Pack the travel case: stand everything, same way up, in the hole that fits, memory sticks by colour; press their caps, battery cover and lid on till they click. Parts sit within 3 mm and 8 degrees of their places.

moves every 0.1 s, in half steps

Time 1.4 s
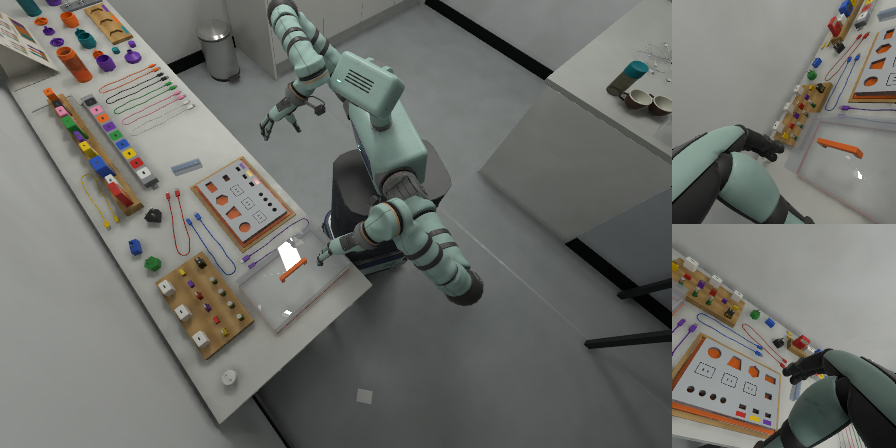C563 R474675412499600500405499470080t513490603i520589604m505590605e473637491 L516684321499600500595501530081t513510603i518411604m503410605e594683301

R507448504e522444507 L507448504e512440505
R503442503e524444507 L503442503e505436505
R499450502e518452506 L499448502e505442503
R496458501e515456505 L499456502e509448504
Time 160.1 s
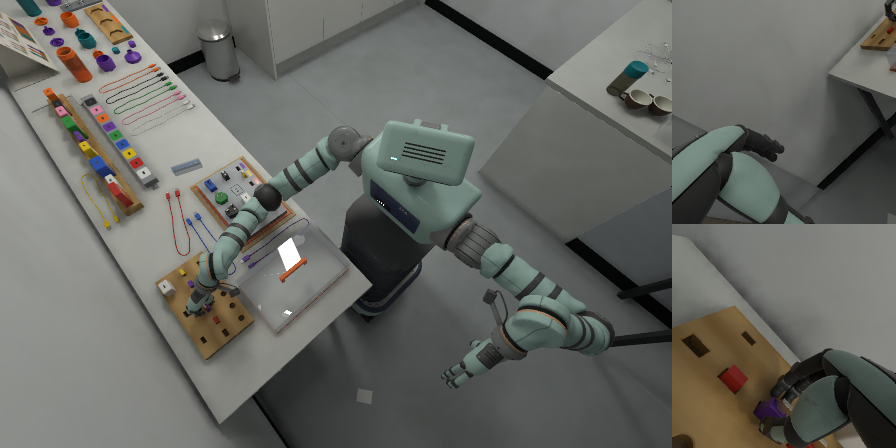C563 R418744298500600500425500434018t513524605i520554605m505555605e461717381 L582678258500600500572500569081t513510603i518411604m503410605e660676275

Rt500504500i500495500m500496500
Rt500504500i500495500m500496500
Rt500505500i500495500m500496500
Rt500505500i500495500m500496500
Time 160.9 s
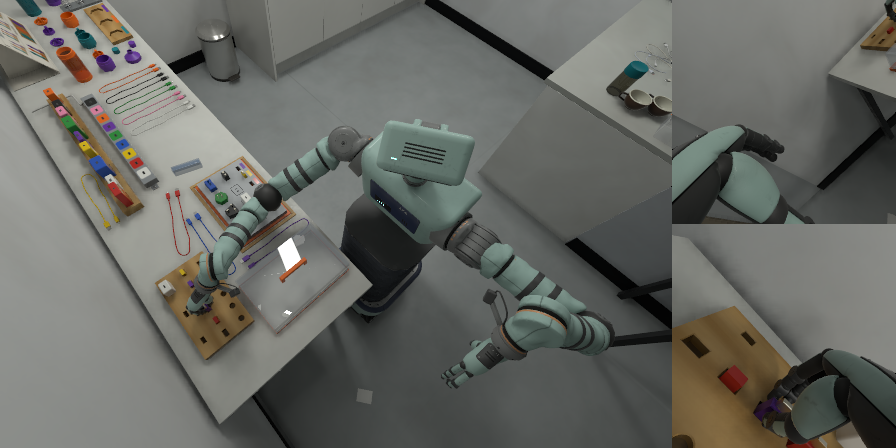C563 R418744298500600500425500434007t513528604i520548605m505549605e461717381 L582678258500600500572500569081t513510603i518411604m503410605e660676275

Rm500496498
R501496504m500495498
hold
R499498504i498493497
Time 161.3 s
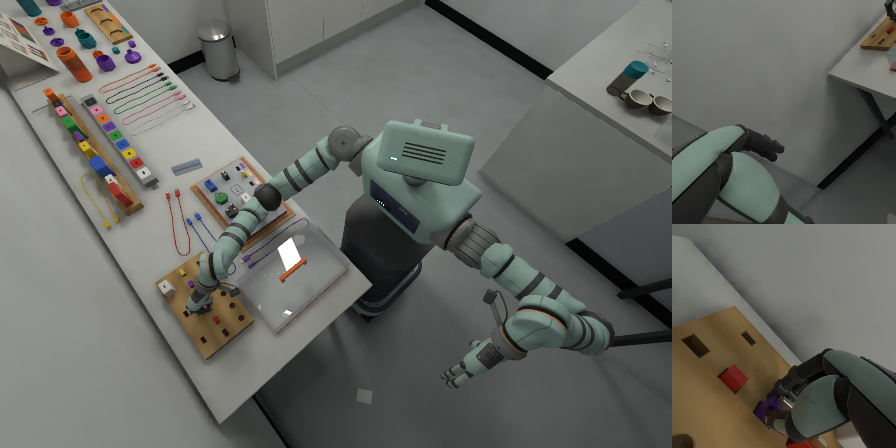C563 R418744298500600500425500434006t513530604i520548606m506549605e461717381 L582678259500600500572500569081t513510603i518411604m503410605e660676275

hold
R501496504
hold
R501478506
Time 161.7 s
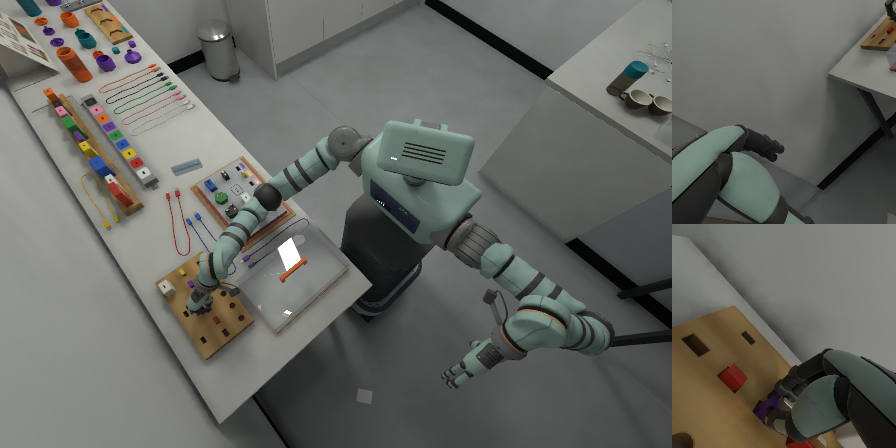C563 R418744298500600500425500434006t513530604i520548605m506549605e461717382 L582678258500600500572500569081t513510603i518411604m503410605e660676275

R500448510
R502428534
R503424575
R503438608
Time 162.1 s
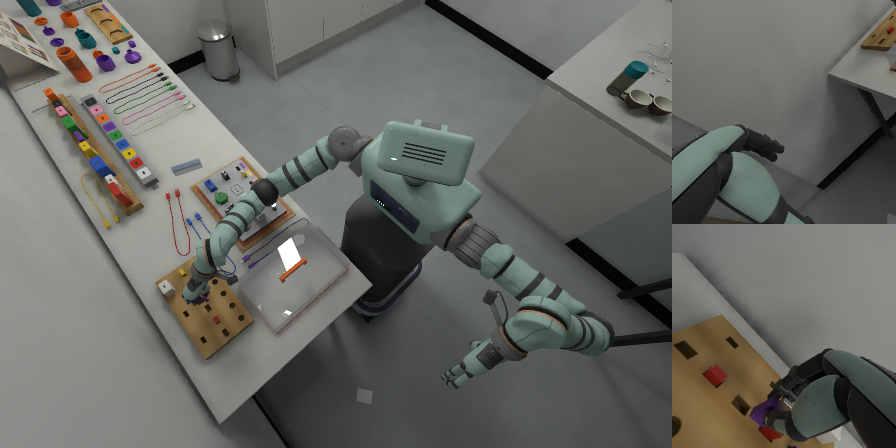C563 R418731306499600500425499434006t513530604i520548605m506549605e458715387 L582679258500600500572500569081t513510603i518411604m503410605e660676275

R503456625
R504472631
R504482633
R504488633
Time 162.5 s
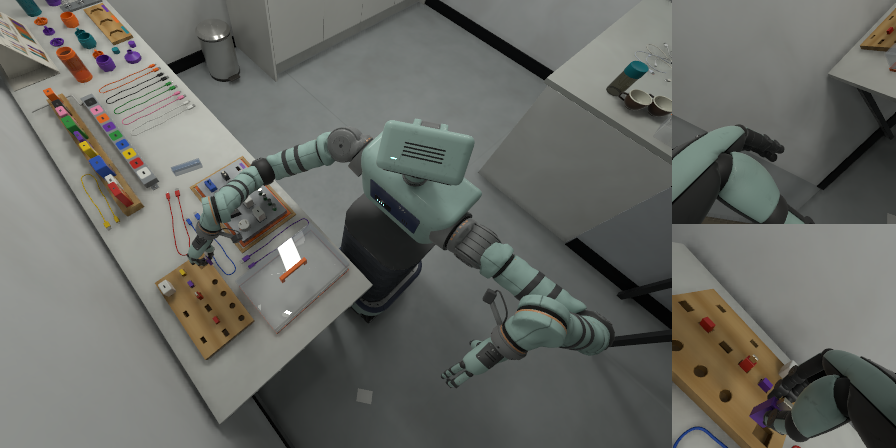C563 R419724333499600499425499434006t513530604i520548605m506549605e454718411 L581678259500600500572500569081t513510603i518411604m503410605e660676275

R506492632
R506496632
R504500633
R504502633e542504607
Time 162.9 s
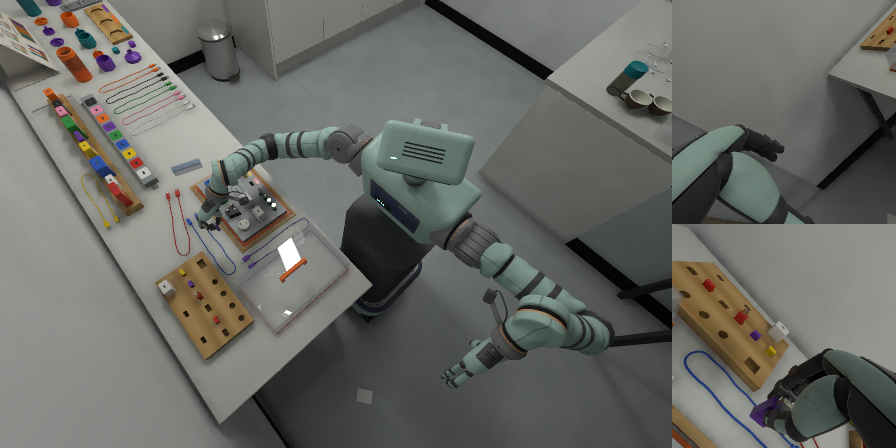C563 R420724362499600499425499434006t513530604i520548605m506549605e459718438 L581678259500600500572500569081t513510603i518411604m503410605e660676275

R504504633e552512597
R504506633e560516589
R506506632e565520575
R506510632e568524564
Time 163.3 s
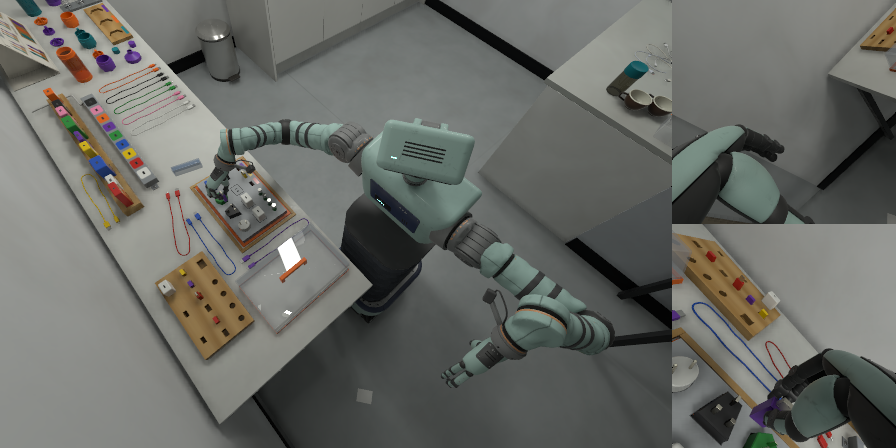C563 R422725390500600499425499433006t513530604i520548605m506549605e472722457 L581678259500600500572500569081t513510603i518411604m503410605e660676275

R504512633e568526554
R504516631e568526544
R505520628e566524536
R506524614t503511496i499494498e555522524
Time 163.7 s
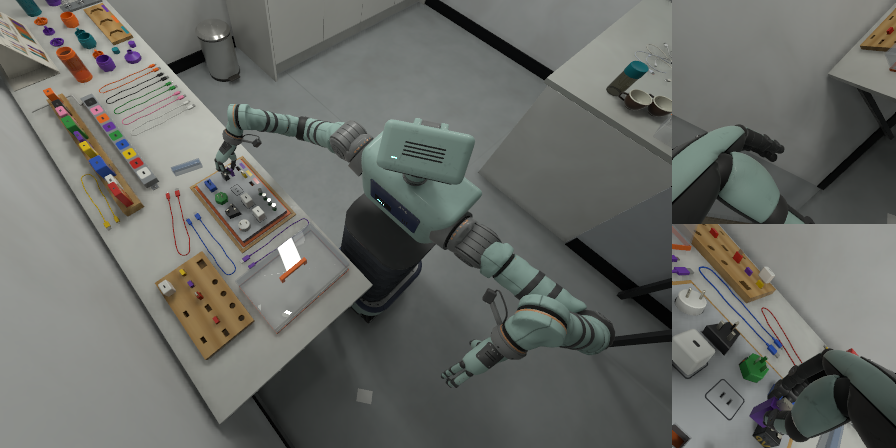C563 R423729418500600499426499433006t513530604i520548605m506549605e487729467 L581678259500600500572500569081t513510603i518411604m503410605e660676275

R504530585e542522511
R502524553e525516502
R501510522
R501502506502500500500
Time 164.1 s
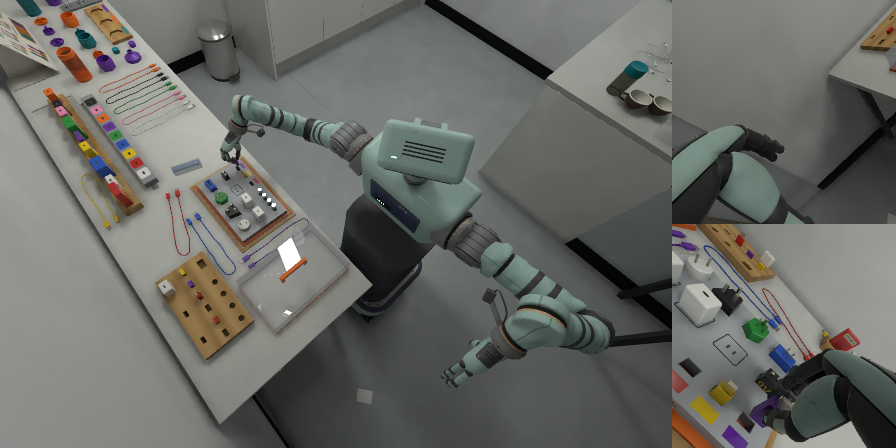C563 R423733430500600499425499433006t514530604i520548605m506549605e494732468 L581678259500600500572500569081t513510603i518411604m503410605e660676275

hold
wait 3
R502498500
hold
Rt501511497
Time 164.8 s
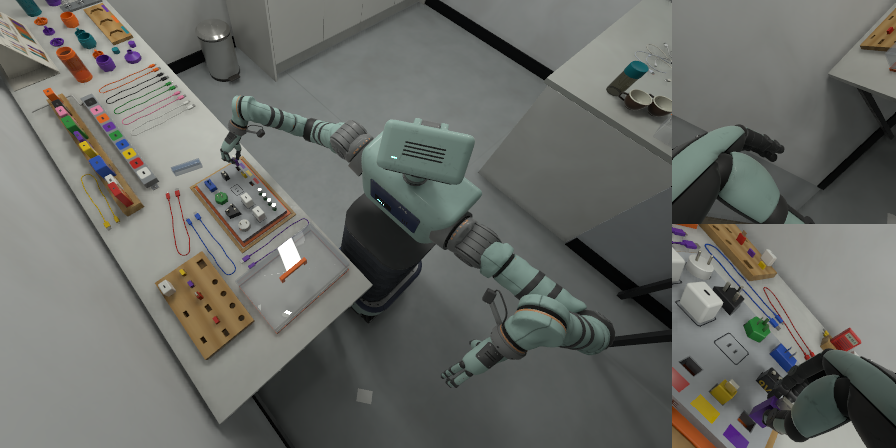C563 R423734430500600500425500433006t514530604i520548605m506549605e494732468 L581678259500600500572500569081t513510603i518411604m503410605e660676275

R502496501
hold
R502498501
R500506502498502500500
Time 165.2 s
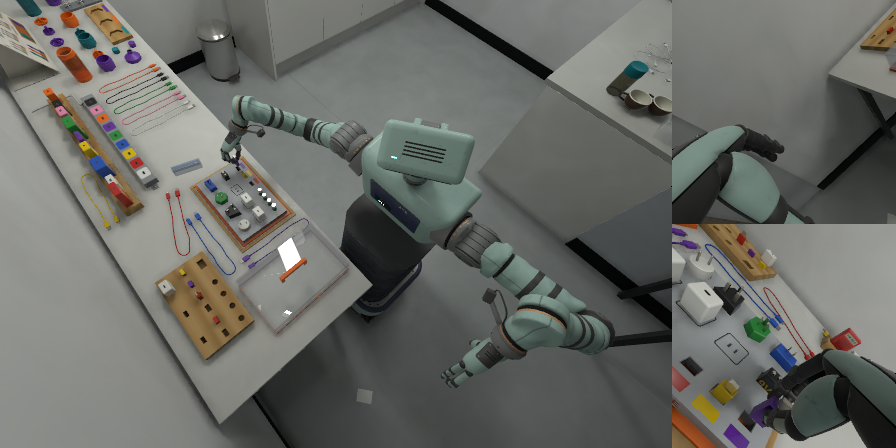C563 R423734430500600500425500433006t513530605i520548605m506549605e494732468 L581678259500600500572500569081t513510603i518411604m503410605e660676275

R500516502496504499500
R502520500
R502520500
R500518502
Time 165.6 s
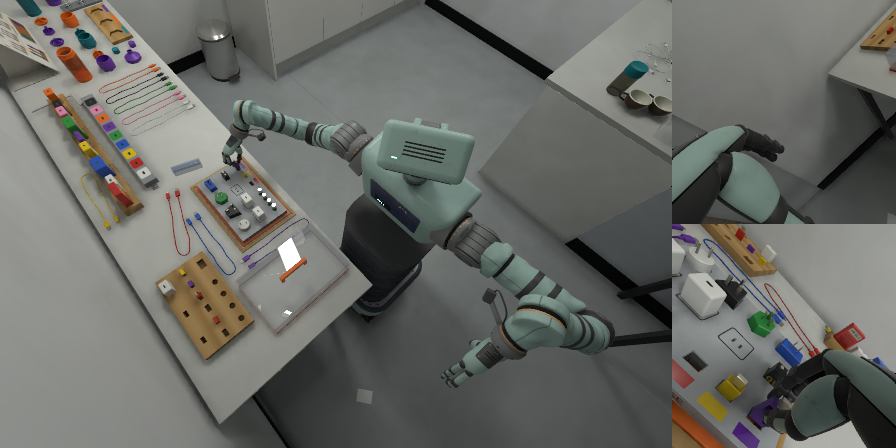C563 R423739430501600498424499435006t513530605i520548605m506549605e496736466 L581678259500600500572500569081t513510603i518411604m503410605e660676275

R500514502
R502508501
hold
hold
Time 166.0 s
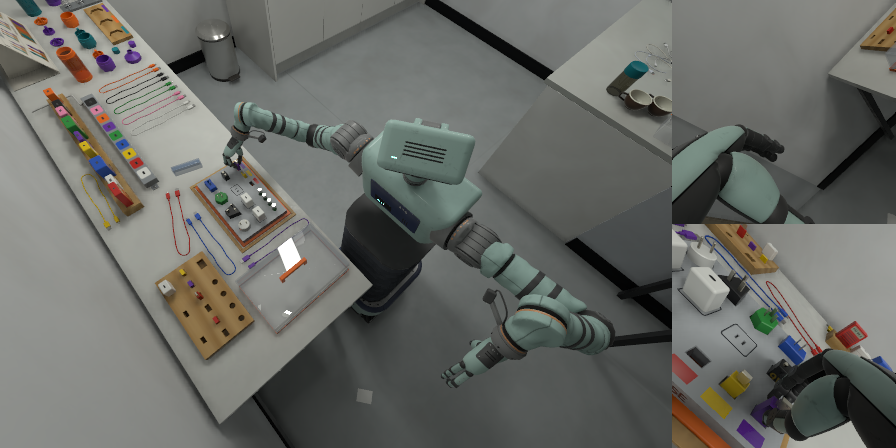C563 R423741430500600498424499435006t513530605i520548605m506549605e497737465 L581678259500600500572500569081t513510603i518411604m503410605e660676275

hold
Rt502521491i498489496m499491496
R500500502t504533482i496483492m498485492
R500506502t505537477i496480490m498482490
R502512500t505537477m497481489e505516485
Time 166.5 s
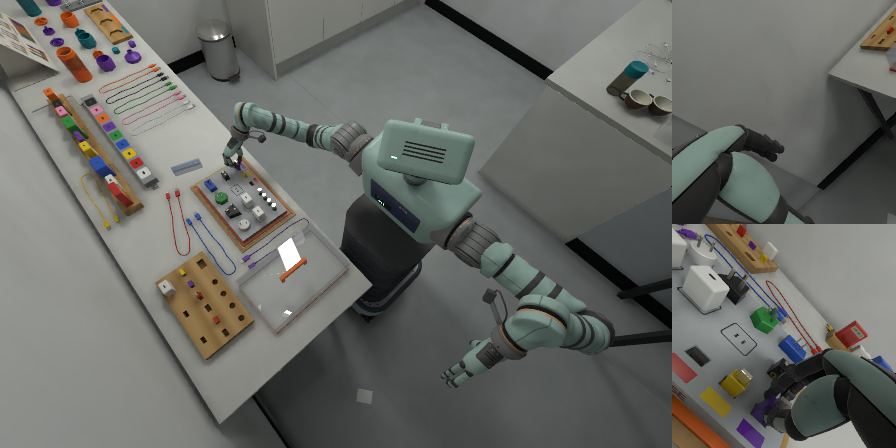C563 R423741430500600498424499435004t514531604i524546605m508548604e497737465 L581678259500600500572500569081t513510603i518411604m503410605e660676275

R502516500t505538476i492482491e507518484
R500518502i495480490
R499518504i496479490
R497520505
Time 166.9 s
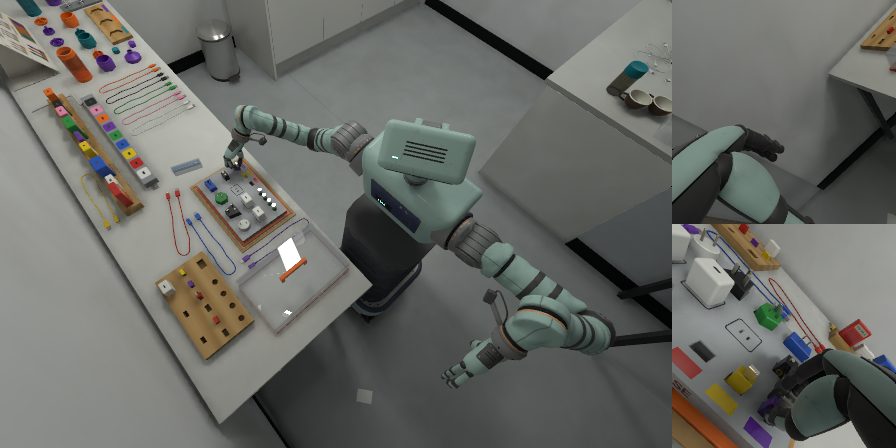C563 R423744430500600498424499435004t513531604i520548605m505548604e498740463 L582678259500600500572500569081t513510603i518411604m503410605e660676275

R497520505
R497520505500500500500
R497520505
R497520505
